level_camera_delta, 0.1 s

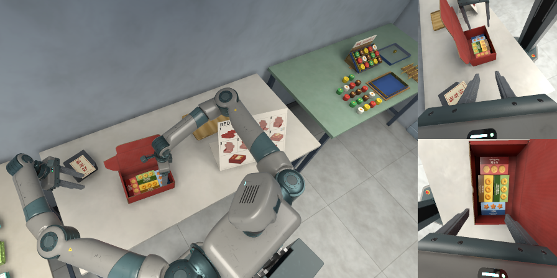R -71 1317 661, 0 100 0, -26 0 96, 106. L -415 1214 548, 60 79 16, 26 0 -97, 46. Base. Camera 1438, 10 83 56, 99 -12 0

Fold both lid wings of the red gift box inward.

R500500500500500500500 L500500501500500500500 B496555452
